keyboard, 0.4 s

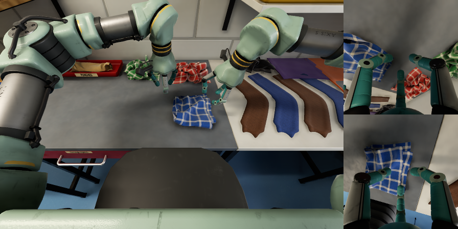R 161 346 374, -23 96 16, 88 27 -39, 49, tips 0 -33 147, 28 16 146, -28 16 147. L -31 341 422, 0 99 11, -94 -4 35, 42, tips 0 29 146, 24 -15 146, -25 -14 146. Base. Head 0 52. Camera 1207, 0 79 62, 100 0 0

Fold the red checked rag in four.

L> a2 r1 w1 z3
